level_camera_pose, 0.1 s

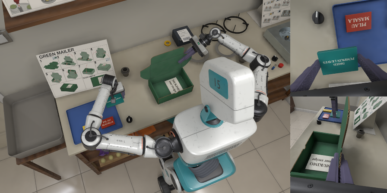R 192 1118 872, -76 58 -31, -38 0 92, 3. L -215 1190 641, -6 99 13, -93 -1 -38, 108. Base. Camera 1280, -2 87 48, 100 2 0
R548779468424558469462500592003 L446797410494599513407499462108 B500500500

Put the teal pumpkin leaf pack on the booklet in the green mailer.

R548779468425558469461500592000 L461795413495599513407500463100
